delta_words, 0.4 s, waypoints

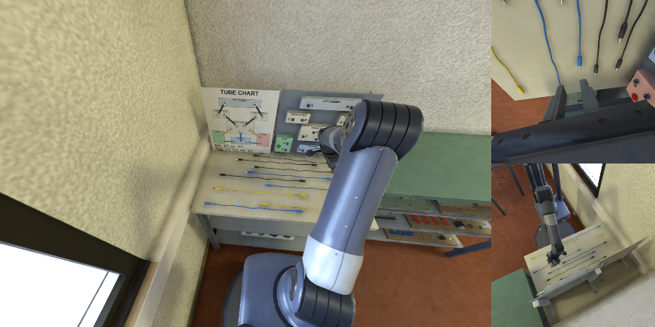R 412 599 498, 42 91 4, -11 1 99, 26. Camera 1486, 0 75 66, 100 0 0

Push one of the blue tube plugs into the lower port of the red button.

R right 41 down 57 away 28 cw 12 tipright 5
